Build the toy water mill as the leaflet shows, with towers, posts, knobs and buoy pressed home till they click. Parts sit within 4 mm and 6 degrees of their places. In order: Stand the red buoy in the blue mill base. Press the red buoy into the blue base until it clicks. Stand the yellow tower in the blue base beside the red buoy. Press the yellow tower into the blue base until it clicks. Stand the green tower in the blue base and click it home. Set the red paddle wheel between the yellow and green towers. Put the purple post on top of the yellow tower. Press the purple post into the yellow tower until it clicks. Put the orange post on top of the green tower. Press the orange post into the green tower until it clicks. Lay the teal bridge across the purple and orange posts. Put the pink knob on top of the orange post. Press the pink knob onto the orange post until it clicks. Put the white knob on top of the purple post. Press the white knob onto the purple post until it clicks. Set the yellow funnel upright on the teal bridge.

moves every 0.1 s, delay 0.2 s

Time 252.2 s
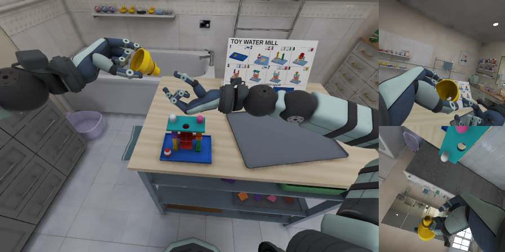C548 R495555331419451533443578476020t513517605i513562606m506537562r491534555e613563289 L475539332595529515504536407035t513495605i513431605m505462553r491464547e386547248 E488548

R526511502513498486500 L516522502491495513500
R526511501513499486500 L518524502490494514500
R526511500514499487500 L519524501489494515500
R526511500514498487500 L520524501490494515500
R526511501513498486500 L519524502490494515500
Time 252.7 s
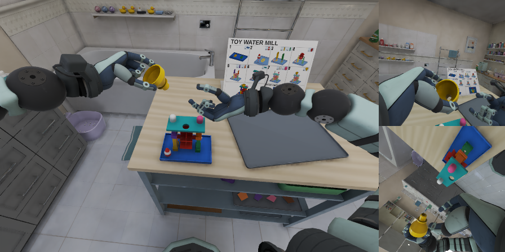C548 R509562331409465521464593496020t513517605i513562606m506537562r491534555e619565280 L482550334585550517506523403035t513495605i513431605m505462553r491464547e393538253 E488548

R525511501513499486500 L519525503490494515500
R525511501513499486500 L519525502489495515500
R525511500513498487500 L519525502490495515500
R525510500513498487500 L518524502490494515500
R524510500513499486500 L517522502491494514500
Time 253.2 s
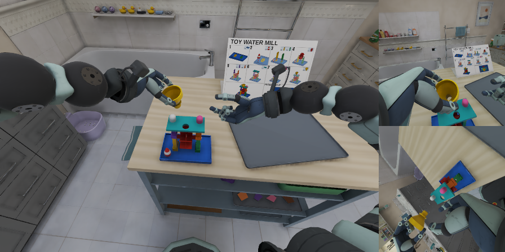C548 R523569332402485512487597519020t513517605i513562606m506537562r491534555e622567275 L492564335567573512512506401035t513495605i513431605m505462553r491464547e411525262 E488548

R524510500514499486500 L514520501492496511500
R523511499514498486500 L508519500495498507500
R523511499513498486500 L502517499498499503500
R523511500513498486500 L499510499
R523511500513499486500
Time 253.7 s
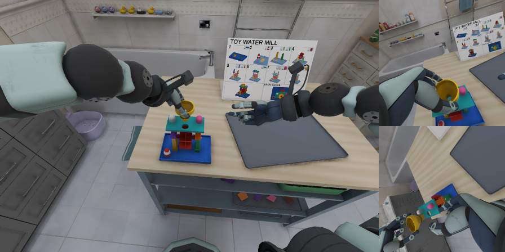C548 R536576332400507507509590542020t513517605i513562606m506537562r491534555e623569270 L498576337550586506519495402035t513495605i513431605m505462553r491464547e425520268 E488548

R524511499514499487500
R525510499514498487500
R524511499513498486500
R523511500513499486500
R523511500513499486500
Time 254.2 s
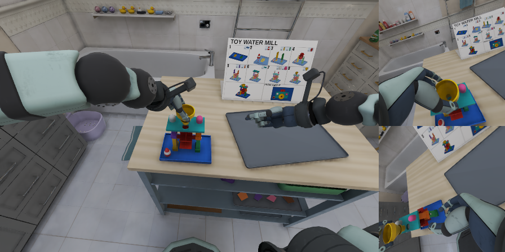C548 R549583333404528509527573563020t513517605i513562606m506537562r491534555e625574265 L499578337550586506519495402035t513495605i513431605m505462553r491464547e425521268 E488548

R524511499513499487500 Lt502488499r500500499
R524511499513498487500
R524511499514498486500e502512481
R523511499513499486500
R523512498513499486500
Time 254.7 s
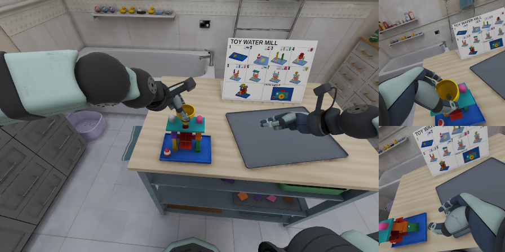C548 R562590334413548515540547579020t513517605i513562606m506537562r491534555e627581257 L499578337550586506519495402035t514494605i513431605m505462553r491464547e425521268 E488548

R523511498514498487500
R524511498513498487500
R522510498512499488500
R519509499511499489500
R514507499509499491500 Lt499489500
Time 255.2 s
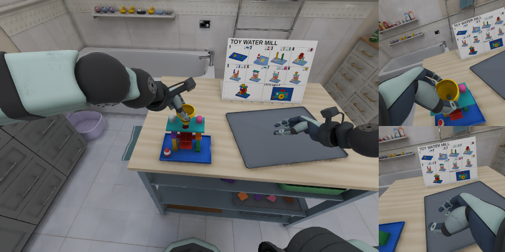C548 R576597334426562527546517587020t513517605i513562606m506537562r491534555e626590245 L498578337550586506519495402035t514494605i513431605m505462553r491464547e425521268 E488548

R510505498506499494500
R504502498503500497500
hold
hold
R499499499
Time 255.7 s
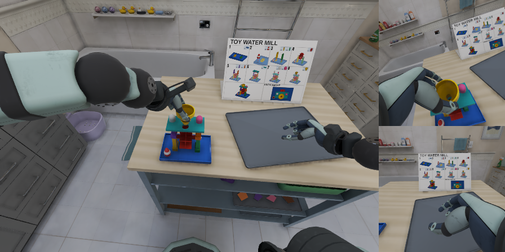C548 R582600334433567533546501589020t513517605i513562606m506537562r491534555e624595240 L498578337550586506519495402035t513495605i513431605m505462553r491464547e425521269 E488548

hold
L498500498
hold
R498499498
hold
hold
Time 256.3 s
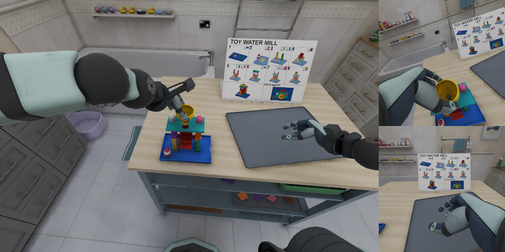C548 R582600334433566533546501589020t513517605i513562606m506537562r491534555e625594240 L498578337550586506519495402035t513495605i513431605m505462553r491464547e425521268 E488548

hold
L499503498
L499506498501500500500
L498508498
L499508498
L499508499
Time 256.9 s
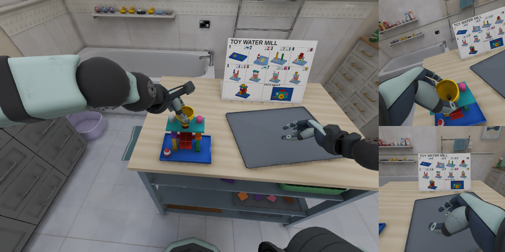C548 R581600334433566533546501589020t513517605i513562606m506537562r491534555e625595240 L498580336550586506519496402035t513495605i513431605m505462553r491464547e425522269 E488548

L499509499
L499509499
L499508498
L499505498
hold
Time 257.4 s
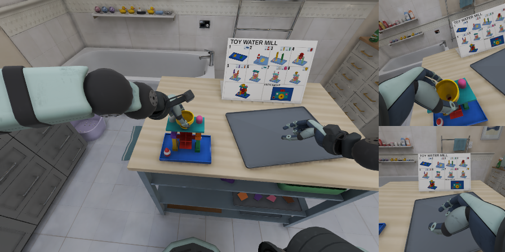C548 R581600334433566533546501589020t513517605i513562606m506537562r491534555e625595240 L498585336550586506519496402035t513495605i513431605m505462553r491464547e424523271 E488548

hold
hold
Lt500494500i500506500
L500500499t501500500i500501500
Lt500501500i500499500
L499500499t500501500
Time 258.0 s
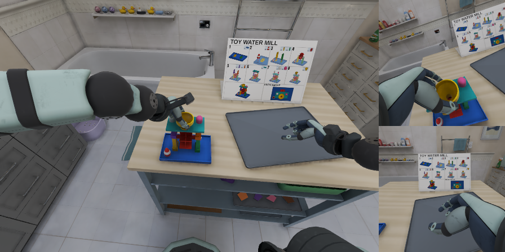C548 R581600334433566533546501589020t513517605i513562606m506537562r492534555e625595240 L498586336550586506519496402036t513495605i512431605m505462553r491464547e425523271 E488548

Li500499500
Lt500501500i500499500
Lt500505500i500495500
Lt499508500i500490500m500501504r500501504
Lt500507500m500501506r500502506
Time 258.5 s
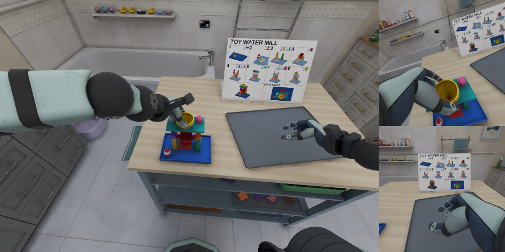C548 R581600334433566533546501589020t513517605i513562606m506537562r492534555e625595240 L498586337550586506519496402040t513498605i513428605m505462553r491464547e424523271 E488548

L498498498t500503500m500501507r500502506
L492488498t500499500m500500505r500501505e494499496
L483479497500499500500m500500503e487497489
L468481494501496499500m500500502r500500502e476498482
L456490490502493498500e467503478
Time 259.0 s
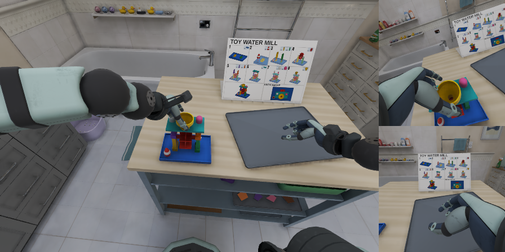C548 R581600334433566533546501589020t513517605i513562606m506537562r492534555e624595240 L495582336550586507520496402049t513503605i512419605m505464561r491466554e421523269 E488548

R499498499 L448500488503491497500r500500501
L445507487503490496500
L444511487503490496500
L444512486502490496500
L445511485502489497500
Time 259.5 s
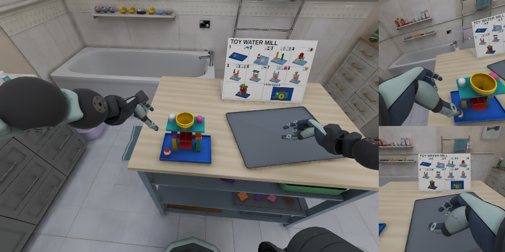C548 R582600334433566533546501589020t513517605i513562606m506537562r491534555e625594241 L469582331553583519535499406048t513502605i512419605m505464562r491466555e402528255 E488548

L446511483503489497500
L447510481503490497500
L446510478502490497500
L447510476503490497500
L449511474503490496500
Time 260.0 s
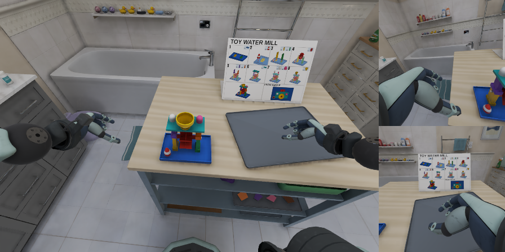C548 R582600334433566533546501589020t513517605i513562606m506537562r491534555e625594241 L441587322553578533552501414048t513502605i512419605m505464562r491466555e384543235 E488548

L451510472502490496500
L452510471502490497500
L453510469502490497500e498566461
L454510468502490497500e506563460
L453511466502490497500e514553459
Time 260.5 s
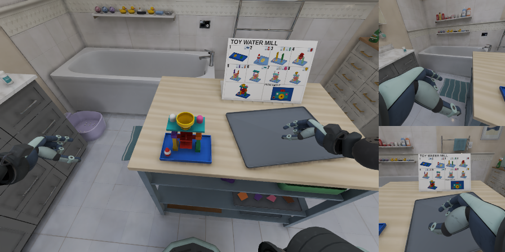C548 R582600334433566533546501589020t513517605i513562606m506537562r491534555e625594241 L415593308551573546566501425048t513502605i512419605m505464562r491466555e377575212 E488548

L454510467502491497500e519540458
L457508469502491498500e521525459
L462506472502492498500e520516465
L471505479502494498500e516509474
L480504486501496499500e511503481
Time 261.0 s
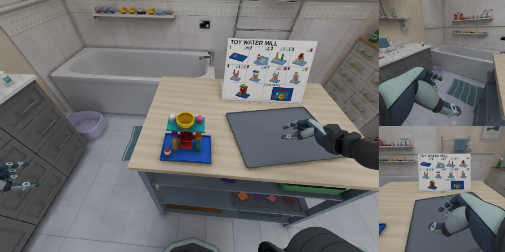C548 R582600335433567533546501589020t513517605i513562606m506537562r491534555e625594241 L392598292546568557577500437048t513502605i512419605m505464562r491466555e387594192 E488548

L489502493e506499490
L497500497500499500500
hold
hold
hold
